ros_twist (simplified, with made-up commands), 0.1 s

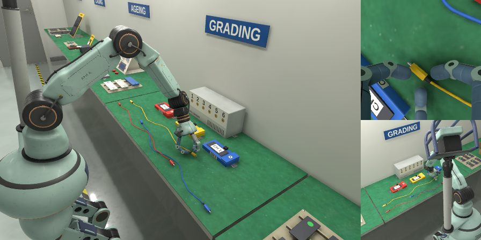R 498 -185 15, 1 -50 -87, -4 87 -50, 31, tips 0 -23 132, 20 12 132, -20 12 132. Base. Camera -28 -858 686, 48 72 -50, 84 -55 2

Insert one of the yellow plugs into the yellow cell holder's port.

twist: {linear: {x: -0.002, y: -0.003, z: -0.033}, angular: {x: 0.00, y: 0.00, z: 0.00}}
gripper: {position: 0.030}
thumb: {thumb_x: 0.000, thumb_y: 0.000, thumb_z: 0.000}
index: {index_x: 0.000, index_y: 0.000, index_z: 0.000}
middle: {middle_x: 0.000, middle_y: 0.000, middle_z: 0.000}
cmd_vel: {linear: {x: 0.000, y: 0.000}, angular: {z: 0.00}}
